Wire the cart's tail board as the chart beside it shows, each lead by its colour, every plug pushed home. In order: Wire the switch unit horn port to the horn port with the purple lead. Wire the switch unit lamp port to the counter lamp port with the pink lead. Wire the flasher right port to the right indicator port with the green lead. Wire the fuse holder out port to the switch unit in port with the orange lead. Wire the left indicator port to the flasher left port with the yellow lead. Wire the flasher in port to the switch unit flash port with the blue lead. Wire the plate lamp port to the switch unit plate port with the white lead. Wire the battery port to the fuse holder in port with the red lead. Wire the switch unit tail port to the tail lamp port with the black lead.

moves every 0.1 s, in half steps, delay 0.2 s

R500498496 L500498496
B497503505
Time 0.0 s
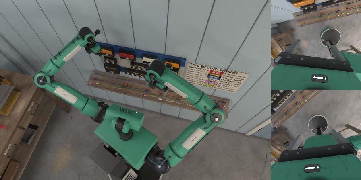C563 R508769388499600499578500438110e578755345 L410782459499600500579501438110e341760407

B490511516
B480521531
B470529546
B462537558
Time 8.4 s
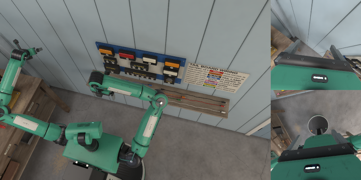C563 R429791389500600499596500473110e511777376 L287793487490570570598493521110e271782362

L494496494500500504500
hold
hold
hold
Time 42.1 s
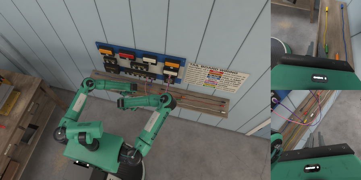C563 R480898418565573524539496408017e526813386 L425920463432571520528500596017e383836434

R499518472504514497500
R500508487500508500500
hold
hold
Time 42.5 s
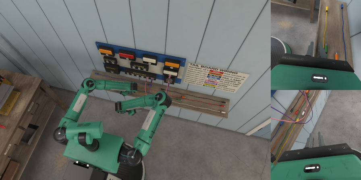C563 R479904411569571517525500403017e518816391 L426920463432571520528500596017e383837434

hold
hold
R499498497
R502498496 L502498496
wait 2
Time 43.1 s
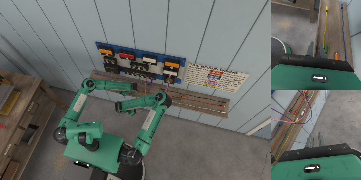C563 R479904411568571517524500403017e519816391 L426920463432571520529500596017e383837434

hold
L501500510500500500505
L507502524
L513506534500500500497
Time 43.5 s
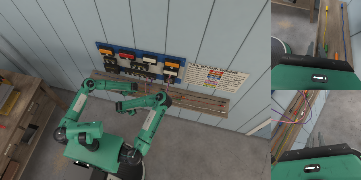C563 R479904410568571517524500403017e519816391 L426920462432571520529500596017e383837434

L515508540
L513510539502502501500
L510510533
L505514516501502498500
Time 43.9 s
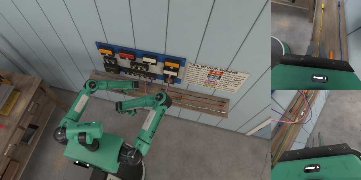C563 R479904410568571517524500403017e519816391 L429921470432571520528501596019e387840432

L502516505
L502510505
L503504511
L504500514
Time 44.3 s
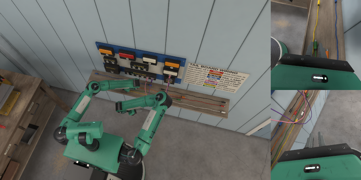C563 R479904410568571517524500403017e519816391 L430925474432571521529500596019e391844431

L502500513
L500504509
L499506502
hold
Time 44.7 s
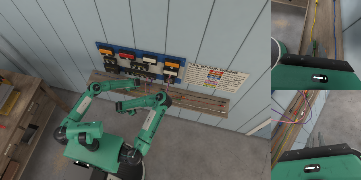C563 R479904410568571517524500403017e519816391 L431925477432571521529500596019e393845429

hold
L498498499500500500481
hold
hold
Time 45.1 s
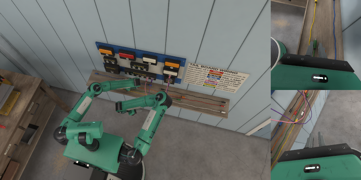C563 R479904410568571517524500403017e519816391 L431926478432571521529500596019e393846429

L499498497
hold
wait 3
L491484495500506500500
R496500500 L478472495500510500500
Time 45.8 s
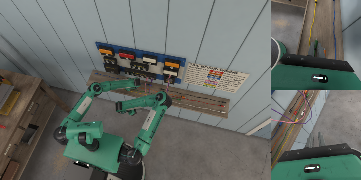C563 R479904410568571517524500403017e519816391 L431927478432571521529500596011e393846429

R487504511500506500500 L450470505500510500500
R479510523500512500500 L424480514500510500500
R473514533501516498500 L411488522500508500500
R470514534500516500500 L406492527500506500500
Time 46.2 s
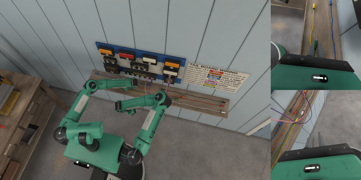C563 R478905412569571515521500402017e518817392 L424922478434571526536500593011e386840432

R469514536502518501500 L404494526500506500500
R470516534502518501500 L404494526500508500500
R472516535500516500500e452512522 L404494526498506499500
R475514539500516500500e446498521 L403494528499506502500
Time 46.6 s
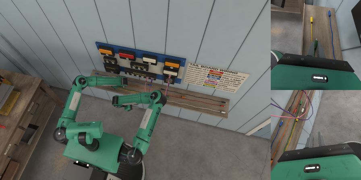C563 R472909420570571506508500400017e511822396 L404921483436571530541499591011e368834437

R482514547502518501500e455504517 L406496527499506502500e417498503
R494516554502518501500 L407496525500504500500e411510500
R509518564500516500500 L406496527500502500500e418508497
R519518574500516500500 L408496528e418512492
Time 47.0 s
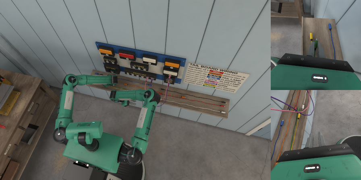C563 R467912429571571496495500400017e501823400 L383920489437571532546500589011e350830439

R529518581502516501500 L409496526e422518490
R532516583502514501500 L413498523
R536518581502514501500 L417498523
R534514575503514499500 L427494522
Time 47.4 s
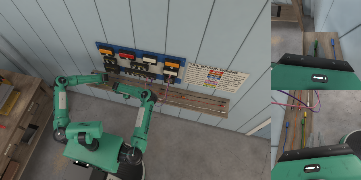C563 R471917446570571487482500402017e496829402 L363920495438571533546500589011e331832437

R528512558501510498500 L442496514
R519506540500506500500 L460498510e471512491
R512502520502502501500 L480498503
L494496499
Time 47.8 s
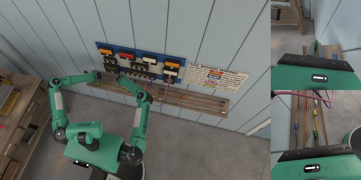C563 R477920461568570480473500404017e489838404 L349920499438571533546500589011e320832434

hold
hold
hold
L501498498
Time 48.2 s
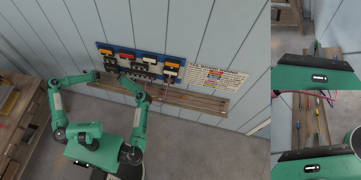C563 R478920463568571481472500404017e487839404 L347920499437571533546500589011e318833433

hold
L502498496
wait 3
R498510492
R496520486
R495524488
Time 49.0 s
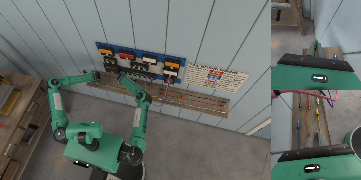C563 R478920463568571481472500404017e487839404 L347920499437571533546500589011e318833433

R500520496
R502512501
R503504506
R504500509
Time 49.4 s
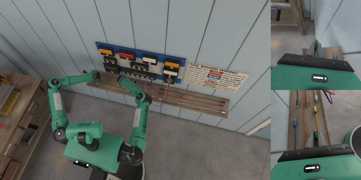C563 R477925461568571481472500404017e486842404 L347920499437571533546500589011e318833433

R505500507
R503504504
R500506500
hold
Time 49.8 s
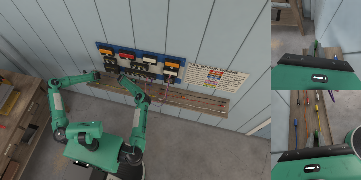C563 R477926463568571481472500404017e485844404 L347920499437571533546500589011e318833433

R502500496
R502498496500500500483
hold
hold
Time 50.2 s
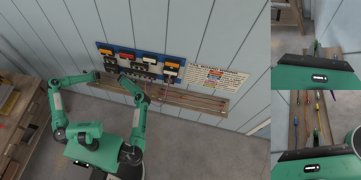C563 R477927464568571481472500404017e484844404 L347920499437571533546500589011e318833433

hold
hold
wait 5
R504498497
R505498496
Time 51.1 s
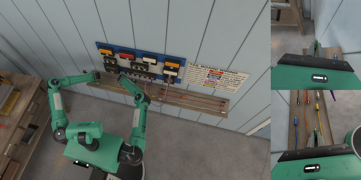C563 R477927464568571481472500404011e484844404 L347920499437571533546500589011e318833433

hold
hold
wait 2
R495484493 L503488495
R489466487500498500500 L504476488500502500500
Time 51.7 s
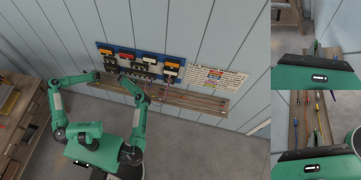C563 R478927463568571481472500404011e485844404 L347920499437571533546500589011e318833433

R482440479500492500500 L506456476500508500500
R474422468500482500500 L508440464500516500500
R465406452500468500500 L517426448500528500500
R457402436500458500500 L525418436500536500500
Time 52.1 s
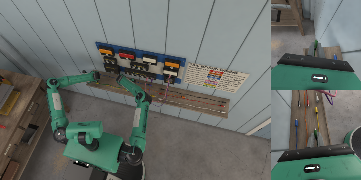C563 R475920461569570483475500403011e487838404 L348915497438571535549500587011e315830432

R452412420497458501500 L543424432500538500500
R451424410497460501500 L562434436499534502500
R464428410497462501500 L582440437499534502500
R484424421497462501500 L596442440500534500500e533462506
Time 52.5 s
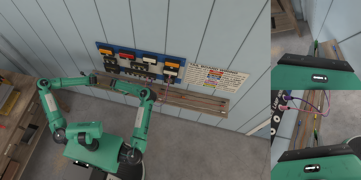C563 R466901449571571502503500400011e496818401 L354900485449571549568499573011e305820426

R515422442498462499500 L609442450500534500500
R545422467498464499500 L620444458500532500500
R572422489498466499500 L625450465500530500500
R585424503500468500500 L626454472500528500500
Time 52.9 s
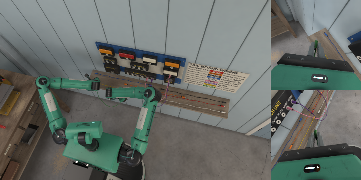C563 R463885433567571522532500405011e504803394 L373887473463571560585499553011e310812427

R590426505500468500500e596454411 L626454472500528500500
R588426504500468500500 L626452472500530500500
R587424503501466498500 L626452472500530500500e586472505
R587424503501468498500 L626454472500530500500e588474502
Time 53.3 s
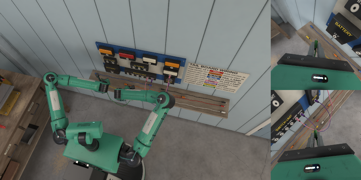C563 R480869433559571538554499416011e524791377 L401877468476571567594500534011e327806431

R588424504501468498500 L626454472500530500500e585478498
R588424506500468500500 L626454472500530500500
R587424503500466500500 L627454471501528498500
R585424503501466498500 L624454472501528498500
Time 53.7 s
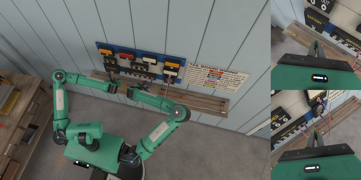C563 R496855434550571550571499430011e544787354 L425868463489571570599500515011e346800432

R585422503501466498500 L627454471500530500500
R583424506501468498500e541532415 L626452472500530500500
R583426511500468500500e529528434 L623454478501530498500
R580430520501470498500e519524456 L616458492501528498500
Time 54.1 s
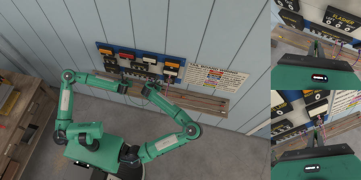C563 R515840436535571561587500450011e558794331 L453859458504571571600500494011e364797430

R560454548501480498500e504508502 L585472528501518498500
R538478573e489492542 L550486563
R517494570501498498500e485490549 L522496569499502497500
R508498548 L509500550
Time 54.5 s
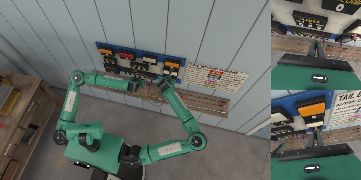C563 R535824441520571568596500471011e563798322 L481849457518571568596501473011e379797426

R504498518 L502496522
R500496500
hold
hold
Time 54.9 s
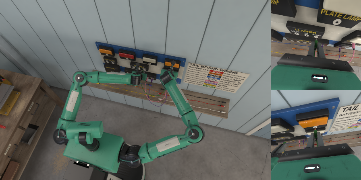C563 R538824453520571568596500472011e560797329 L484849468520571568596500472011e381800427

hold
hold
R496498498 L496498500
R493498501 L494498499
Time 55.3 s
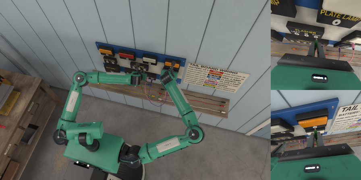C563 R538824453520570568596500472011e560797329 L484849468520571568596500472011e381800427

L494500499
R494496499
L496498500
hold
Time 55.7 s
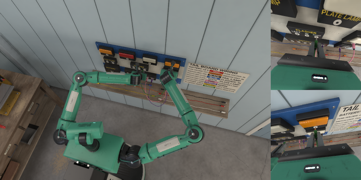C563 R537824453520570568596500472011e560796330 L484849468520571568596500472011e381800427

hold
hold
hold
R496510503 L499510502
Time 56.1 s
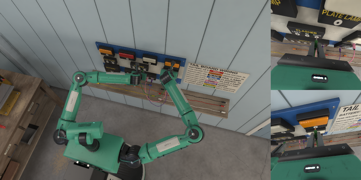C563 R537824453520570568596500472011e560796329 L484849469520571568596500472011e381800427

R499526506 L503526504
R500540509500498500500 L505540507502502501500
R501544512 L504544509
R502532517502500501500 L506534514503500499500
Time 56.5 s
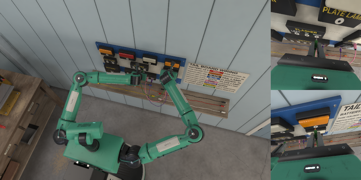C563 R537827454520570568596500472011e560797330 L484852469520571568596500472011e381802428

R505518521 L505518521
R504504518 L503504520
R501500514 L501500514
R499496511 L501498510
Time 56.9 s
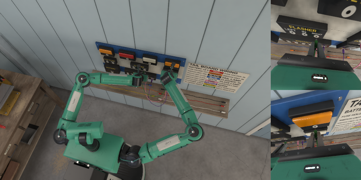C563 R539834457519570569596500473011e561800333 L486860473520570569596501472011e383806428

R499496511e493494512 L502496508
R501498512 L503496511
R501498514 L505496512
R502498517 L504496514
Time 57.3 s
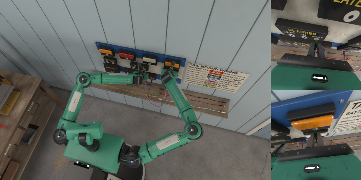C563 R539835460519570568596500472011e559799335 L486860475519570569596501472011e384807428

R502498517 L505498516
R500498513
hold
hold
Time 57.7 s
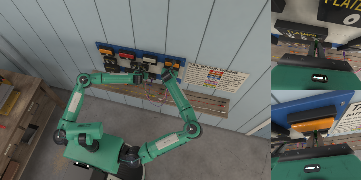C563 R540835461519571568596500472011e559799337 L487860477519570568596501472011e385808428

hold
L503498511
L504498514
R501498512 L505498516
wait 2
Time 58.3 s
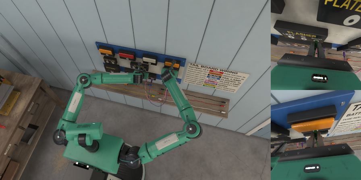C563 R540835461519571568596500472011e559799337 L487860477519571568596501472011e386808428

R499498506502500501500 L501496507
R497498501500500500500 L497496501500500500514
R496498498500500500500 L497496501500500500509
hold
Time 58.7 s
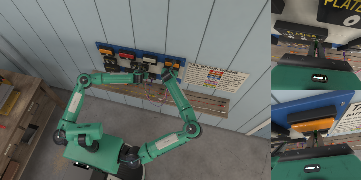C563 R540835461519571567596500472011e559799337 L487860477519571568596501472011e386808428

hold
L495494493
L492486485
R497498501500500500515 L489474474
